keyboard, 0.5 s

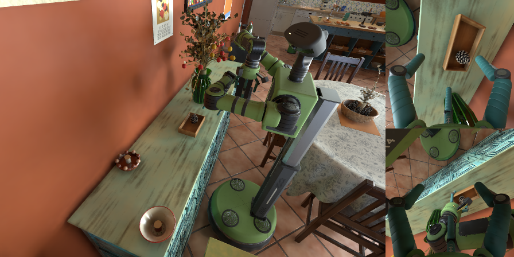R 300 487 873, 0 100 0, -34 0 -94, 102. L 157 684 980, -36 93 -7, -84 -35 -41, 102. Camera 830, 5 65 76, 100 -7 0

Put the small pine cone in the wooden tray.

L> a10 f1 w4
